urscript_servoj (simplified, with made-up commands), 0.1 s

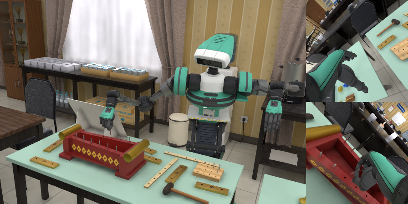R joints 2 48 40 96 60 -80 -20, 438 -572 189, 5 1 -100, 100 -1 5, 0, tips 18 37 106, 19 53 108, 7 44 65, -10 42 57, -22 41 53. L joints 59 92 -35 128 86 -68 25, 437 300 320, 0 0 -100, -97 24 0, 96, tips 15 12 123, 21 -106 124, 4 -106 125, -13 -107 122, -28 -104 102. Torso joints 231. Base. Camera 1902 -36 867, -94 -18 -30, -20 98 4
right: servoj([0.0402, 0.8357, 0.6919, 1.6775, 1.0531, -1.4003, -0.3512])
right: rq_move(255)
right: set_thumb([0.018, 0.037, 0.106])
right: set_index([0.019, 0.053, 0.108])
right: set_middle([0.007, 0.044, 0.065])
right: set_ring([-0.010, 0.042, 0.057])
right: set_little([-0.022, 0.041, 0.053])
left: servoj([1.0258, 1.6107, -0.6030, 2.2397, 1.5032, -1.1892, 0.4387])
left: rq_move(0)
left: set_thumb([0.015, 0.012, 0.123])
left: set_index([0.021, -0.106, 0.124])
left: set_middle([0.004, -0.106, 0.125])
left: set_ring([-0.013, -0.107, 0.122])
left: set_little([-0.028, -0.104, 0.102])
set_torso([0.231])
set_base([0.000, 0.000, 0.0000])

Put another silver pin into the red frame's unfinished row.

right: servoj([0.0323, 0.8285, 0.6960, 1.6870, 1.0499, -1.3997, -0.3497])
right: rq_move(254)
right: set_thumb([0.019, 0.041, 0.104])
right: set_index([0.020, 0.050, 0.106])
right: set_little([-0.021, 0.041, 0.053])
set_base([0.000, 0.000, -0.0001])
